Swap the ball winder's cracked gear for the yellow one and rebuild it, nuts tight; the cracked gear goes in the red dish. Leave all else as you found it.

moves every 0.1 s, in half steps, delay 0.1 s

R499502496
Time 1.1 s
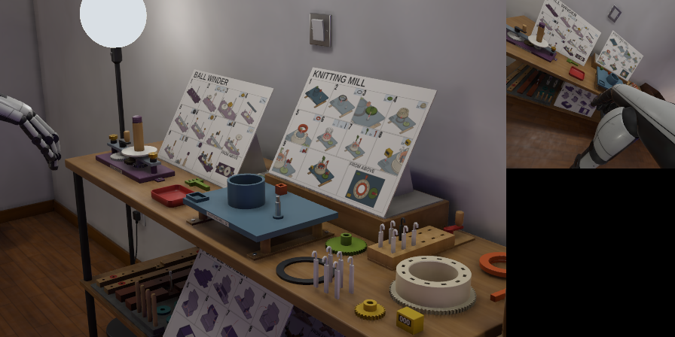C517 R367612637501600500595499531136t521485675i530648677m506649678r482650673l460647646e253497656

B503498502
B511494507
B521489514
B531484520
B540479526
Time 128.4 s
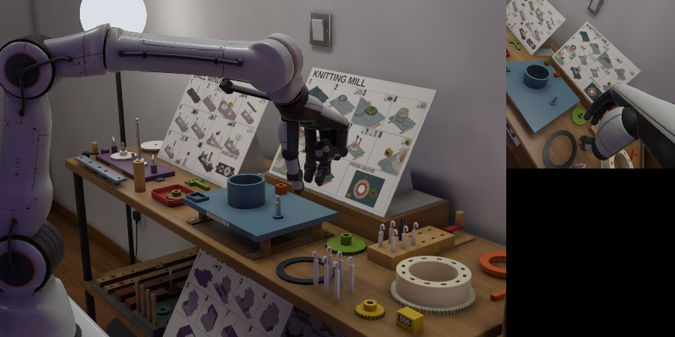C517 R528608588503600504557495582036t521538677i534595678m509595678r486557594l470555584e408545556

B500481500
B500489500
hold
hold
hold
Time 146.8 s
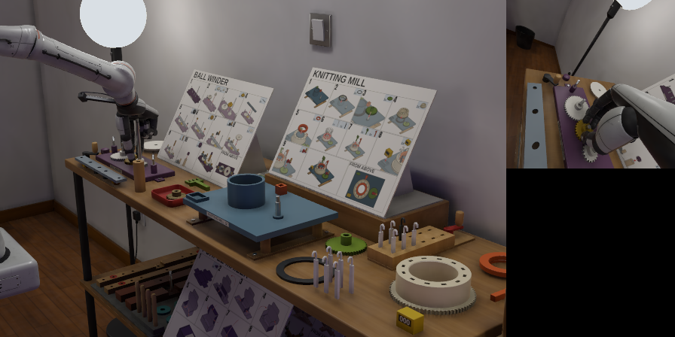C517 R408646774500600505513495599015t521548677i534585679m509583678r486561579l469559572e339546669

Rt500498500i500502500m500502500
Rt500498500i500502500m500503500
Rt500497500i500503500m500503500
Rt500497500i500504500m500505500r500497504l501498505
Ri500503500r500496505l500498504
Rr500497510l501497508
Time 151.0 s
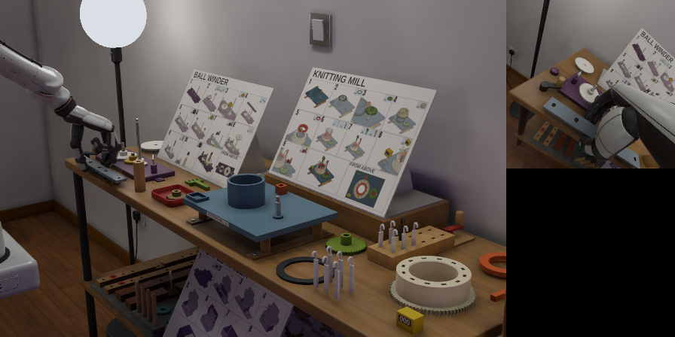C517 R380650764500600500581500558038t521537677i534596678m509596678r486557594l470556585e325545651

Rt500505500i500495500m500494500
Rt500504500i500495500m500494500
Rt500499500i500495500m500499500
Rt501512497i499495498m499494497r500500498l501500498
Rt502525492i498491496m499489494r500500496l501500496
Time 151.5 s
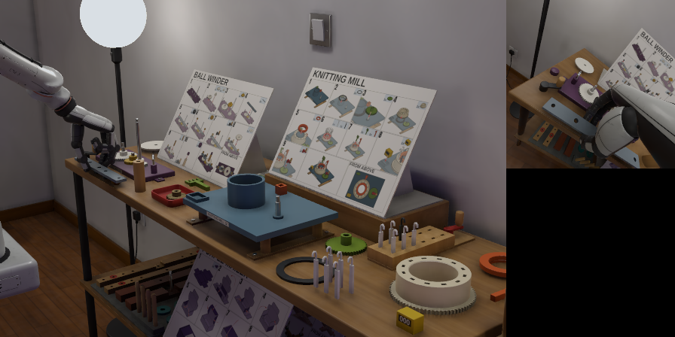C517 R380650764500600500581500558030t521539677i534590678m509591679r486557594l470556585e325545651

Rt503536488i498487495m499485493r500500496
Rt503534488i498486495r500500496l501501496
Ri498485496m499484494r500500496l501501496
Rr500500496
Rt503532489r500501496l500501497
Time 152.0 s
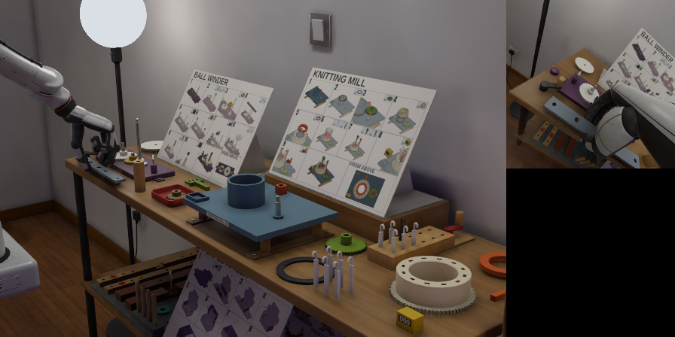C517 R380650764500600500581500558026t522543676i533590678m508590678r486557588l470557579e325545651

Ri498484495r500501496l500501497
R501494498
R501490498m500484493r499501496l500501497
R502484499
R500480500
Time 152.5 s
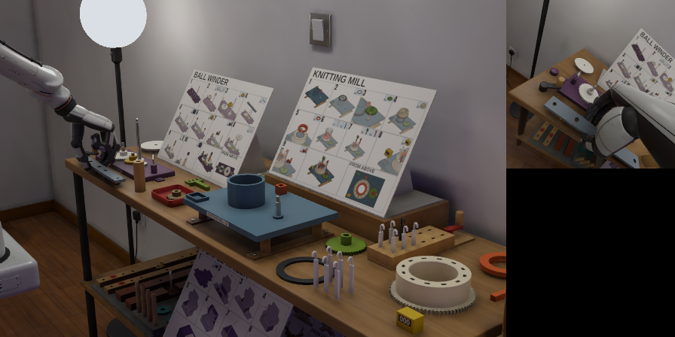C517 R380649764500600500581500558026t522543676i533590678m509590678r486558582l470558574e324545650

R500472500t502532489r500502498l500501498
R502462499
R504442501
R507422504r499502499
R510408505
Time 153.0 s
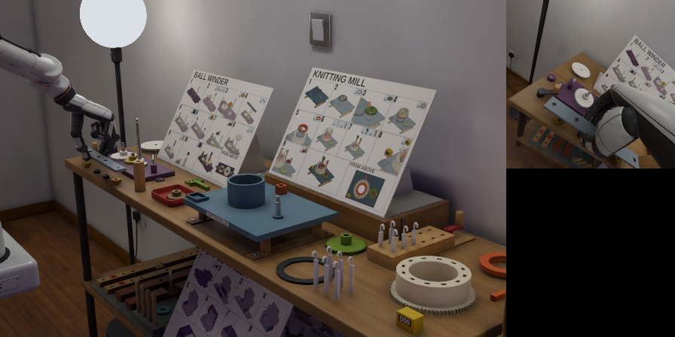C517 R381638764500600500581500558026t521543676i533590678m509590678r486560580l469559572e323545647

R515404508
R528412519
R544426529
R562446540
R570466546
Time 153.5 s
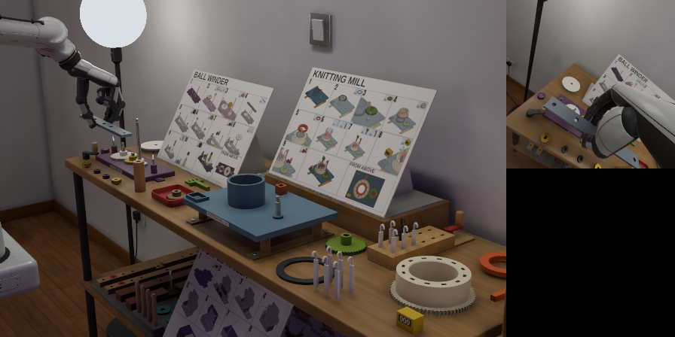C517 R389615770500600500581500558026t521543676i533590678m509590678r485561579l469559572e325545653

R565480544
R554486534
R533498522501502498500
R515508510
hold
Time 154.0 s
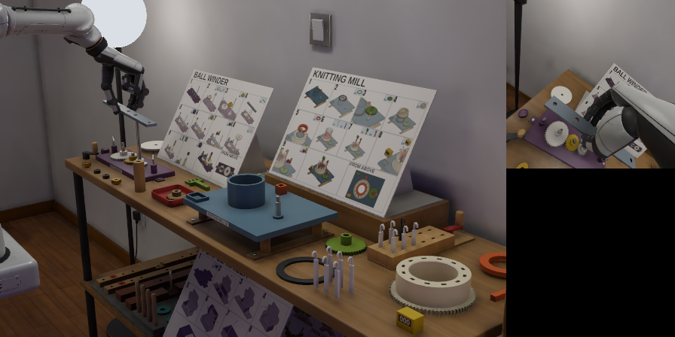C517 R403612780499600499582501558026t521543676i533590678m509590678r485561579l469559572e331545665

R501500498
hold
hold
R498500499500498500500
R496502499500496500500
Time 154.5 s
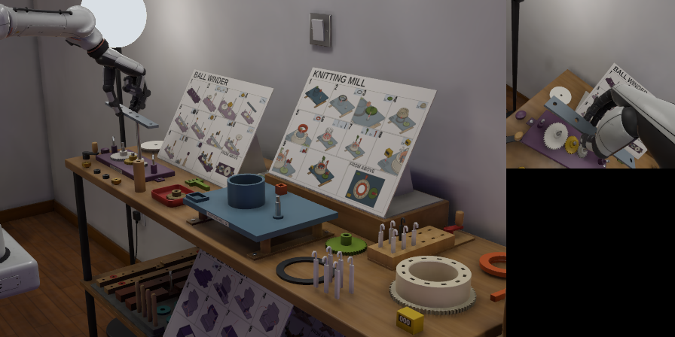C517 R403613780500600500581500558026t521543676i533590678m509590678r485561579l469559572e331545665

R496504499500494500500
R498502499
R499502498500498500500
R499504498
R499504498
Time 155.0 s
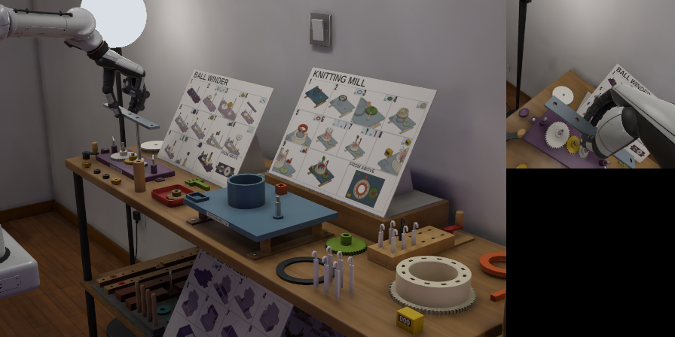C517 R402614780500600499579500561026t521543676i533590678m509590678r485561579l469559572e331545665

R499502498
R499502498
hold
hold
hold
R499516498
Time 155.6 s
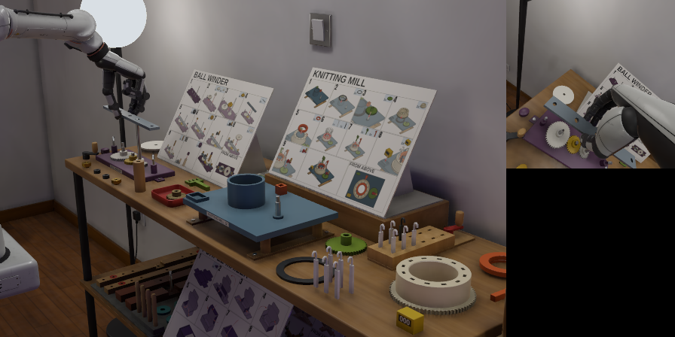C517 R402615780500600499579500561026t521543676i533590678m509590678r485561579l469559572e331545665

R499538498
R499564498
R500576500
R499568498t504532489
R499548498
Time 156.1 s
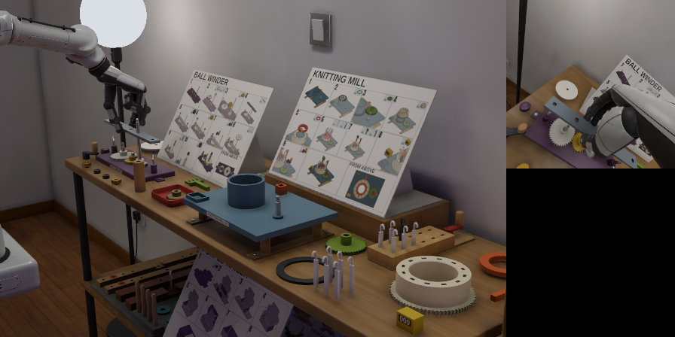C517 R402630780500600499579501561026t521543676i533590678m509590678r485561579l469559572e332545667

R499522498
R499506498
hold
hold
R500498500499500498500
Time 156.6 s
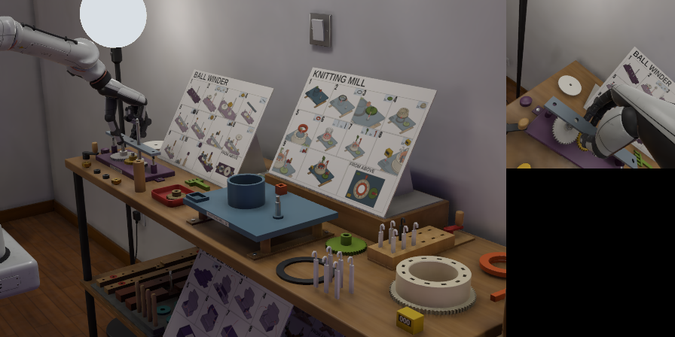C517 R402635780500600499579500561026t521543676i533590678m509590678r485561579l469559572e332545667

R500500500499500496500
R498502501496502495500
R498502501
R499504498
R499504498499500498500
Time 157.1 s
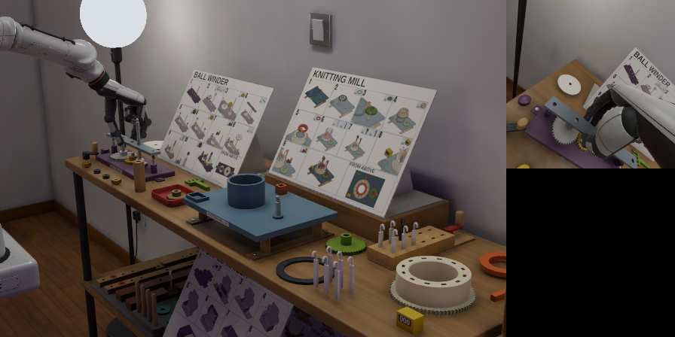C517 R402636780503600497580499560026t521543676i533590678m509590678r485561579l469559572e333545668

R499506498
R499506498500500500500
hold
hold
hold
R499512498
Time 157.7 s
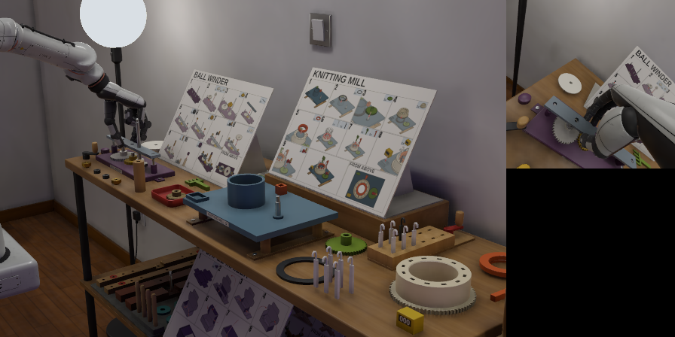C517 R402637780503600497580499560026t521543676i533590678m509590678r485561579l469559572e333546669

R500526500
R500530500
R499520498
R499510498
hold
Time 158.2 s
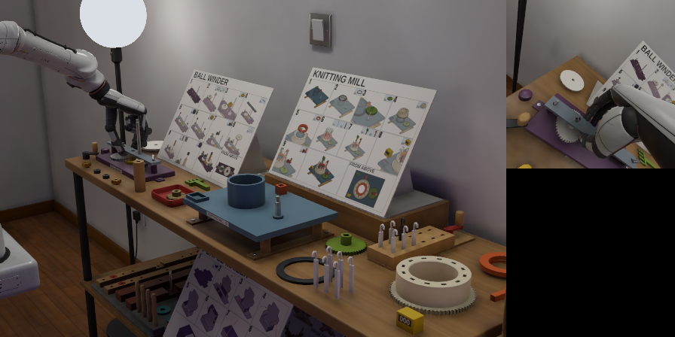C517 R402643780503600497580499560026t521543676i533590678m509590678r485561579l469559572e334546670

hold
Rt502516495i499492497m499492497
Rt500499500i500499500m500499500
Ri500501500m500501500
R499500498t500499500i500502500m500502500
Rt500499500i500502500m500502500
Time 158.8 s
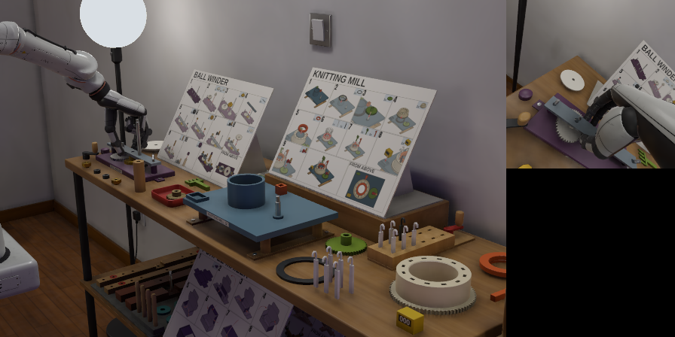C517 R402643781503600497580499560030t521540676i534592678m509591678r485561579l469559572e334546670

Rt500498500i500503500m500503500
Rt500495500i500505500m500505500r500498505l501498505
Ri500504500l500498504
Rt500497500r500498510l501497508
Rr500499507l500499505
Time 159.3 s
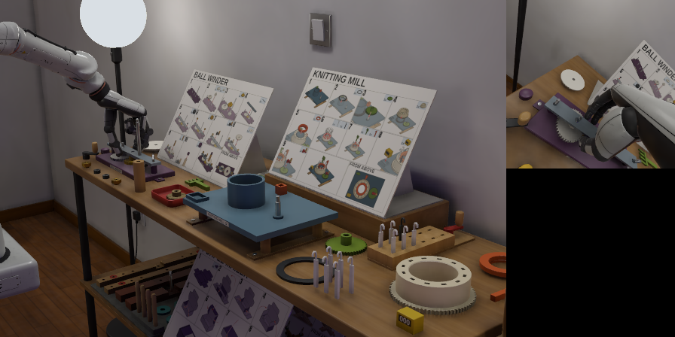C517 R402644781503600497580499560040t521535676i534597678m509597678r486558585l469557577e334546670

R499492498r500500505l501500505
R499484498r500500503l501500502
R499476498r500500503l501500502
R501476498l500500502
R501482498r500499502l500500502
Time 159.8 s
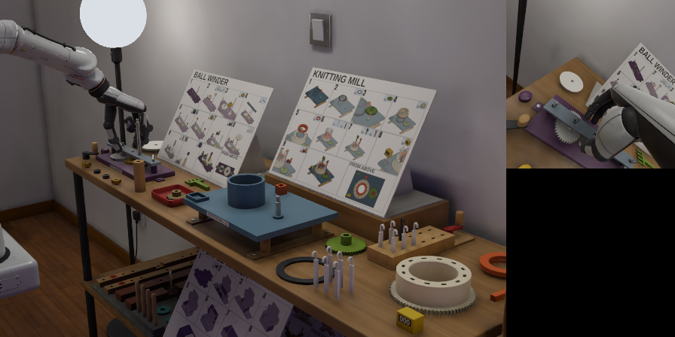C517 R402639781504600497580499560041t521535676i534597678m509597678r486558592l469556583e333546669

R499490498
R499496498r500499501l501499501
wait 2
Rt501499501i500503501m500499499
Rt500488502i498515503m499488492
Rt500471503i495531503m498473469
Rt500459500i493542499m499467444
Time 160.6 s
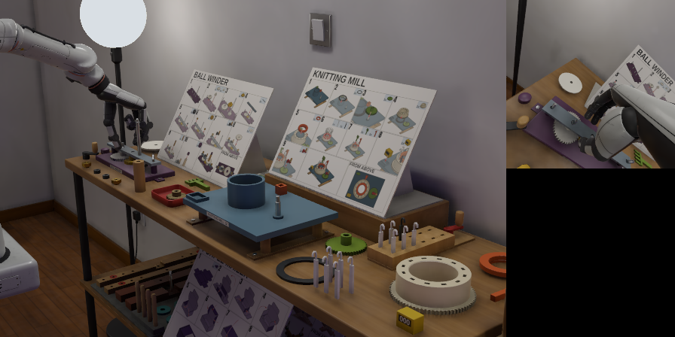C517 R402638781503600497580499560048t521529678i533606680m508589673r486557594l470555584e333546669

Rt501461496i493536495m501479442
Ri493520495m502493462
Ri495507497
Rm500500494
hold
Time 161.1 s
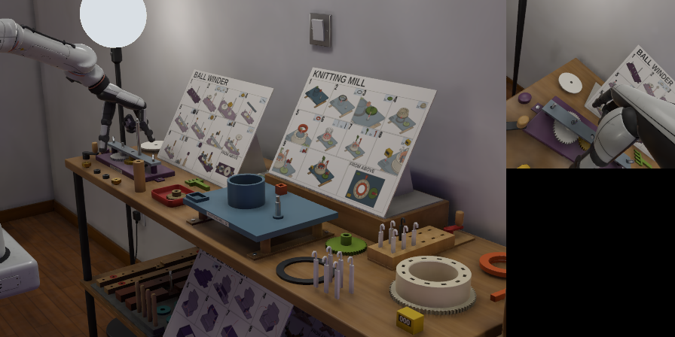C517 R402638781503600497580499560099t522485675i522648676m509562608r486557594l470555584e333546669

hold
hold
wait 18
R497496497500496500500t500508502i500491502
R494496493500492500500t500514502i500485502
R490492488501486502500t500517501i500482501
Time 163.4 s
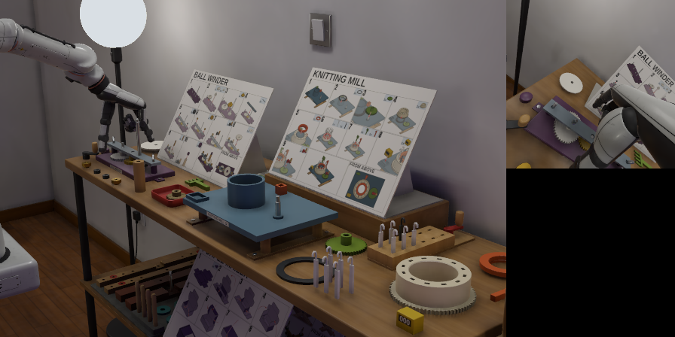C517 R402638780504600497578499562088t522491677i522639678m509562605r486557594l470555584e332545668

R485490484501482502500t499512500i499487500
R482488482502478501500t499510500i499488500
R480488481501474502500t500512500i500487500
R480486481501472502500t500513500i500487500
R480486481501472502500t500511500i500488493
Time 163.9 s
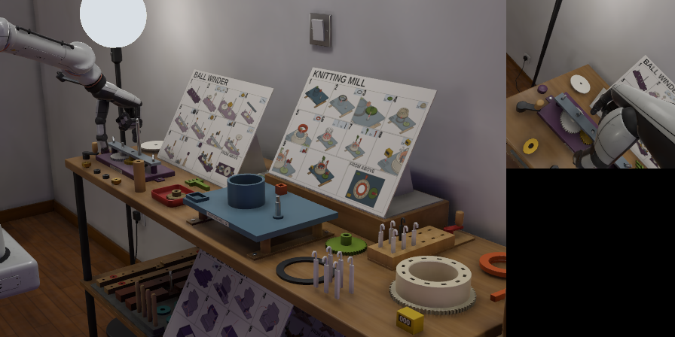C517 R397635776504600498562499578056t521512677i521617678m509562605r486557594l470555584e329545661

R479488479501474504500t500509499i500488485
R480488481501474504500t500509493i502488480
R482488480501474504500t500510486i502490486
R480488481499474504500t501508484i502490493
R480488481499472504500t500503491i501491499
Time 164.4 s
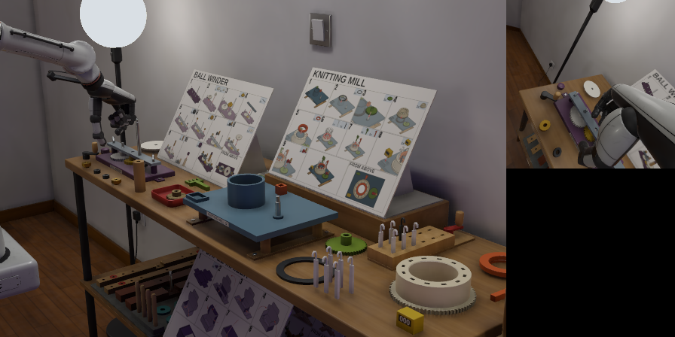C517 R391632771503600499541500591031t522528664i524598657m509562605r486557594l470555584e325545655

R480486481501472504500t502506491i501494500
R482488480501474504500t502511494
R480488481501474504500t502511495i500498500
R480488481501474504500t501508498
R480490481499474502500t499497499i500497499
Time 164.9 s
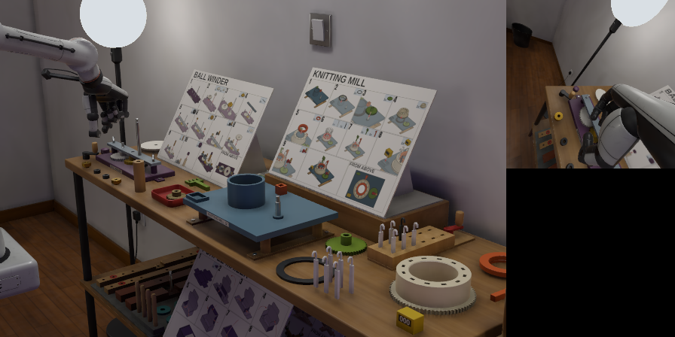C517 R386629766502600501516499599015t524540655i524592657m509562605r486557594l470555584e323545652

R483498484499478502500t500498499i501495498m500500498r500501497l500500498
R486510487499482504500t500502500i500500499m500500501r500501500l500500501
R490528488499486504500t501503500i500499500m500500501r500501500l501500500
R493546492499490502500t501504501i500502501r500500502l500500501
R496562495t500502500
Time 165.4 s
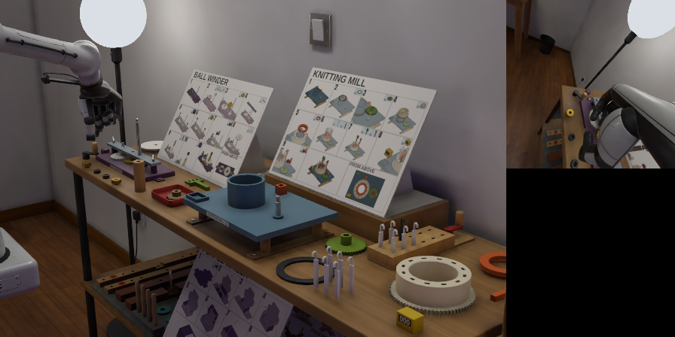C517 R383634763500600500500500600014t524541654i525590657m509561605r486558593l470555584e323545653

R497572497i500501500
R499566498
R500558500502500499500l501500500
R499544498
R499528498
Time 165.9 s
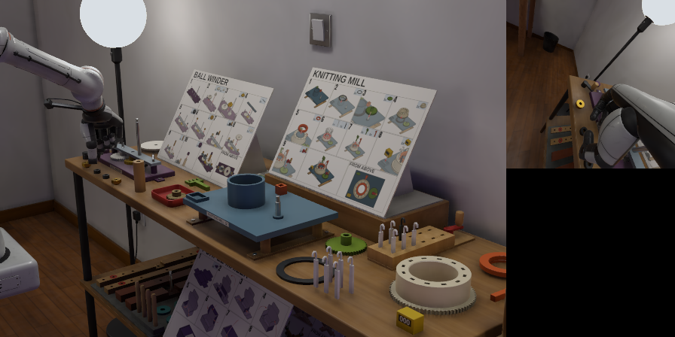C517 R382652763500600500499500600013t524542654i525591657m509561605r486558594l470555585e327545658

R501512498
hold
hold
hold
R501506498
R503514497
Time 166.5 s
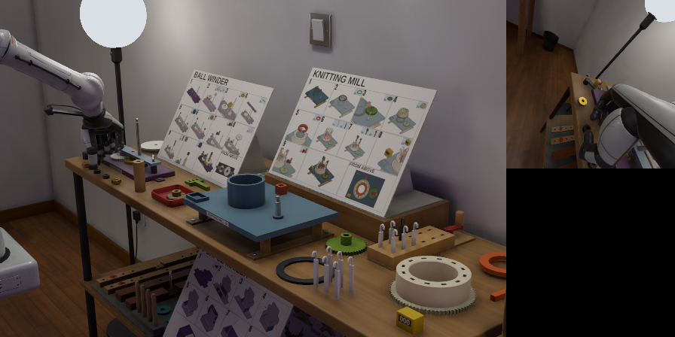C517 R382653763500600500499500600013t524542654i525591657m509561605r486558594l470555585e328545658

R503518497
R501516498
R499510498
hold
hold
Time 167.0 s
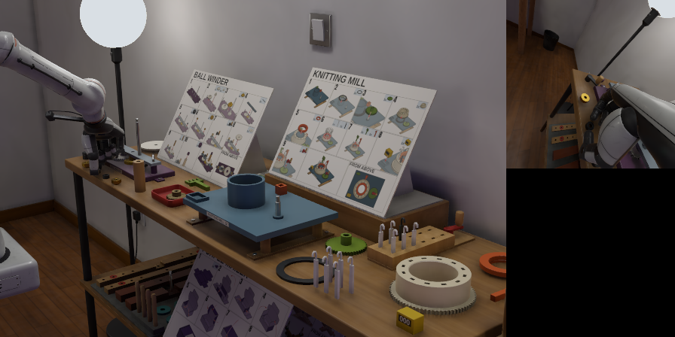C517 R383658763500600500499500600013t524542654i525591657m509561605r486558594l470555585e329545660

hold
R500500500
Rt500502500i500497500
Rt500504500i500495500
Rt500504500
Rt500503500i500495500
Rt500502500i500495500
Rt500502500i501495500
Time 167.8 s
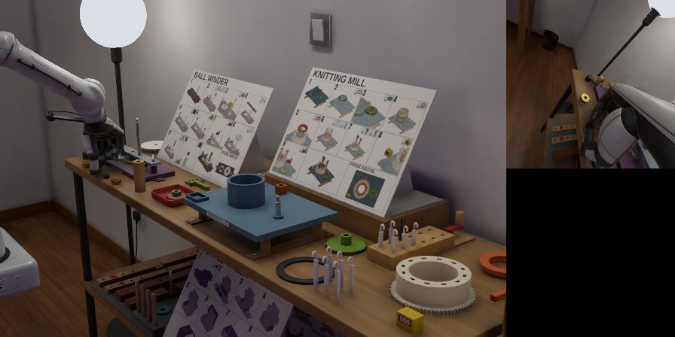C517 R383658763500600500499500600006t524546655i525586657m509561605r486558594l470555585e329545660

Rt500498500i500499500
R499502498t500501499i500498499m500501499r500500498l500500499
Rt500503498i500497498m500500496r500500496l500500496
Ri500498499m500500495r500500496l501500496
Rt501504499i501497499m500500495r500500496l501501496
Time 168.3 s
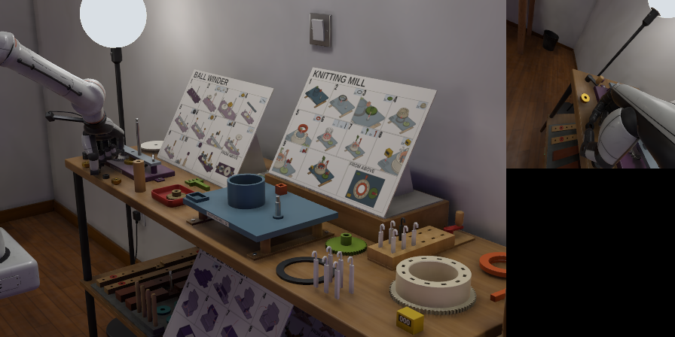C517 R383658763500600500499500600005t524547654i525584656m509562602r486557591l470556582e329545660

Rm500500495r500500496l501501496
Rm500500496r500500496
Ri500497499m500500496r500501496l500501497
Rm500500496r500501496l500501497
R499498498
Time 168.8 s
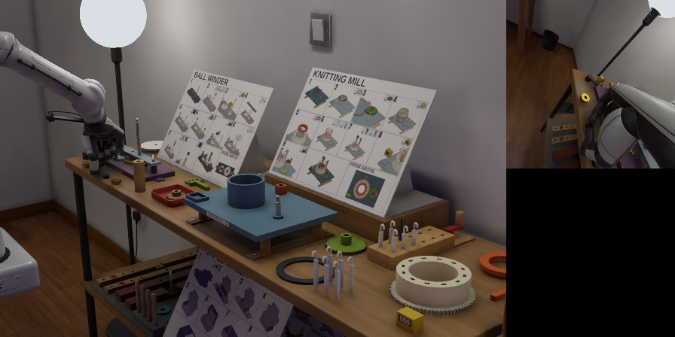C517 R383658763500600500499500600004t525547654i526584656m509562595r486558585l470557577e329545660

R499496498m500501497r499501497l500501498
R502492499
R502486499
R500480500m500501499r500502499
R502476508500502500500
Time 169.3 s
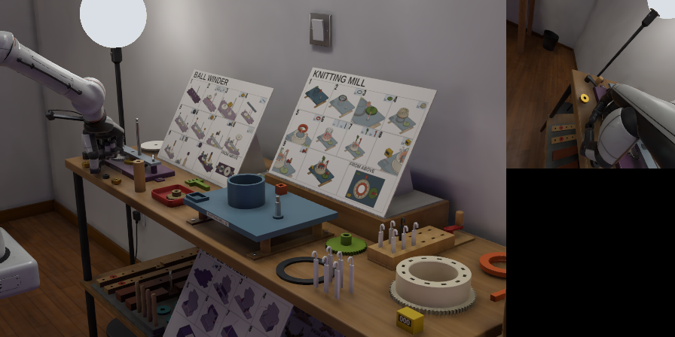C517 R383656763500600500499500600005t525547654i525584656m509563592r486559582l469558574e328545659

R505470517500504500500
R511458537500508500500
R516444556500512500500
R518440568500514500500
R518442576500514500500
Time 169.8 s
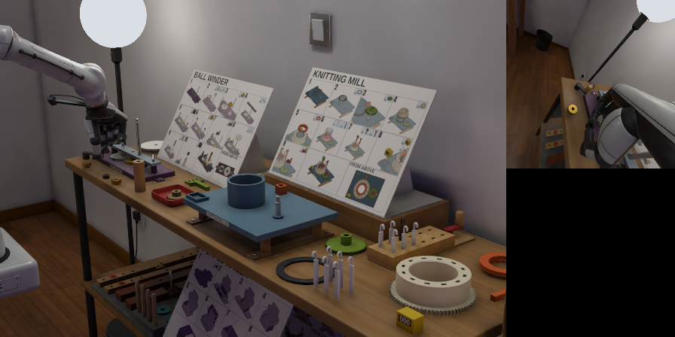C517 R385644773500600500507500600005t525547654i525584656m509563591r486560582l469558574e331545663

R514458585500510500500
R510472593501508498500
R506488586501506498500
R504496572504504499500
R503506547
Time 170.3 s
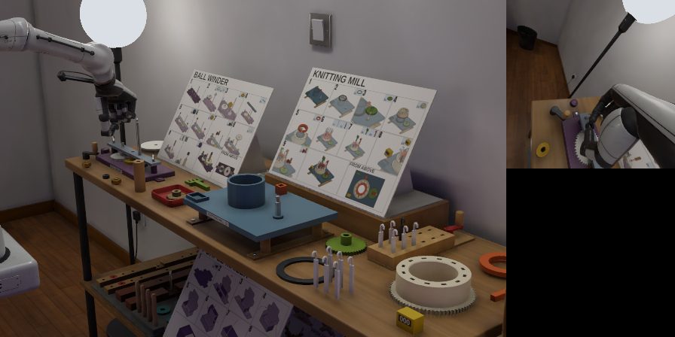C517 R388636796500600498515502599005t525547654i525584656m509563591r486560582l469558574e339548678

R502512520504502499500
R499508504
hold
hold
hold
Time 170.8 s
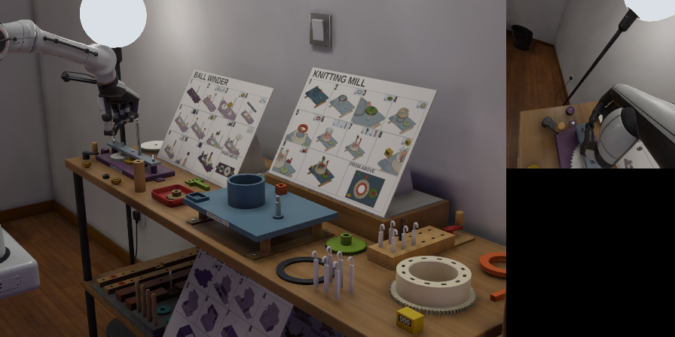C517 R389638801500600500516500599005t525547654i525584656m509563591r486560582l469558574e340549680

hold
R499498498
R499500498
R499504498
R499506498
R499506498
R499504498
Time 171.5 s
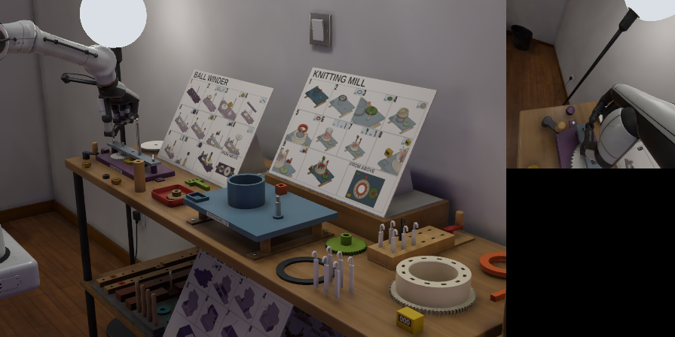C517 R389640801500600500516500599005t525547654i525584656m509563591r486560582l469558574e340549680

R499504498
R499504498
hold
hold
R501504498
